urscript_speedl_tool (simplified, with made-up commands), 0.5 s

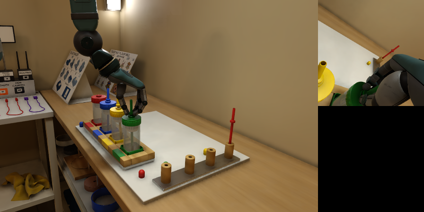R -78 242 723, 2 100 0, 98 -2 20, 8, tips 15 32 124, 21 55 125, 4 56 124. Base. Camera 418, 1 30 96, 100 -2 0

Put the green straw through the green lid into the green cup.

speedl(in_tool([0.000, 0.000, 0.000, 0.00, 0.00, 0.00]), a=5)
rq_move(167)
set_thumb([-0.001, -0.038, 0.005])
set_index([0.001, 0.043, 0.004])
set_middle([-0.001, 0.037, 0.003])
set_base([0.000, 0.000, 0.000])
